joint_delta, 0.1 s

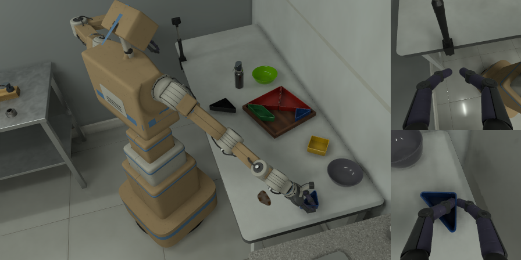R joints 28 41 98 61 -7 -74 40, 184 -875 40, 44 -48 -76, -74 -67 0, 0, tips 0 -7 145, 0 6 145. L joints 72 89 -76 116 -48 5 169, 405 394 119, 48 -38 -79, -62 -79 0, 14, tips 0 15 147, 0 -15 147. Torso joints 423. Base. Camera -535 -1168 1290, 40 56 -73, 73 -67 -11

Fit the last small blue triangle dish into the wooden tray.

R520499471559503438511500t500525485i500466477 Lt500501500i500499500
